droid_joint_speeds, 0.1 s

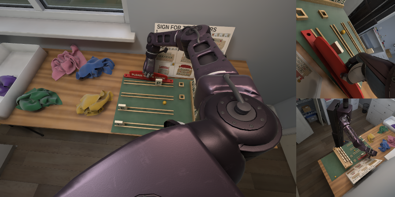R joints 73 42 -109 52 128 -74 -153, 493 -281 63, 26 10 -96, -81 56 -17, 1, tips 14 35 103, 18 50 103, 3 47 101, -8 34 55, -18 33 50. Torso joints 736. Base. Head -32 64. Camera 104 -36 655, 37 -23 -90, -53 -85 0

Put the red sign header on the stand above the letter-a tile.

[0.11, 0.10, 0.00, 0.21, -0.05, -0.01, 0.13, 1.00, 0.000, 0.000, 0.000, 0.000, 0.000, 0.000, 0.000, 0.000, 0.000, 0.000, 0.000, 0.000, 0.000, 0.000, 0.000, 0.000, 0.000, 0.000, 0.00, 0.00, 0.00]
